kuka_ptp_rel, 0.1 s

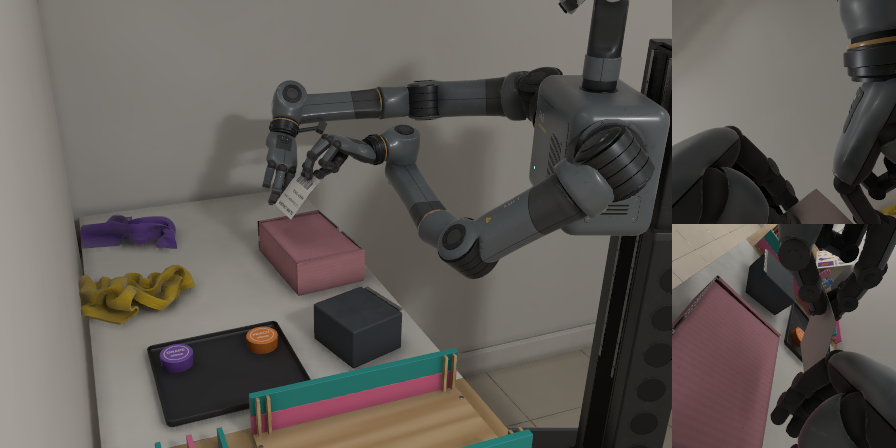R joints 65 49 -54 57 -66 71 87, 673 -136 137, 29 6 -95, -14 99 2, 25, tips 16 26 123, 25 68 125, 6 67 125, -13 40 67. L joints 50 -3 -59 78 -49 -105 83, 596 -73 213, 70 36 -62, -52 -34 -78, 0, tips 17 -39 123, 24 -53 124, 6 -52 124, -14 -43 56. Torso joints 588. Base. Camera 524 1339 736, 1 -91 -41, -100 -1 0

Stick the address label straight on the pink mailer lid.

R: PTP_REL {A1 -0.02, A2 0.11, A3 0.01, A4 0.26, A5 -0.05, A6 -0.06, A7 0.16}
R: GRIP(24.7)
L: PTP_REL {A1 -0.08, A2 0.10, A3 -0.01, A4 0.29, A5 -0.07, A6 -0.09, A7 -0.10}
